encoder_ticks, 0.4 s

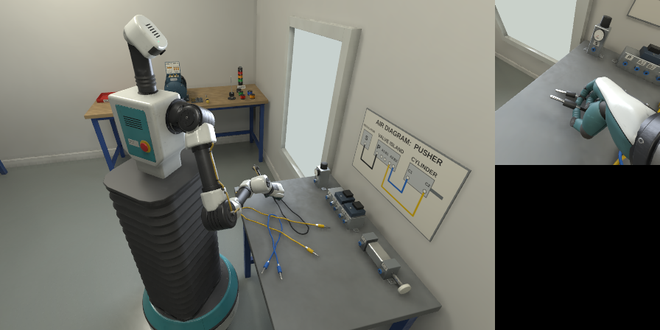R joints -32 28 111 -1 -38 73, 324 -354 25, 27 31 -91, 76 -65 1, 0, tips 18 34 107, 19 54 108, 7 44 66, -9 40 58, -21 40 53. Torso joints 398. Base. Camera -636 -725 892, 74 39 -55, 46 -89 -1
1687,2372,3315,2039,1610,2879,0,18,34,107,19,54,108,7,44,66,-9,40,58,-21,40,53,398,0,0,2048

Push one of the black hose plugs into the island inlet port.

1680,2387,3334,2041,1598,2892,1,18,41,104,20,48,105,7,45,63,-10,42,57,-21,41,52,398,0,0,2048
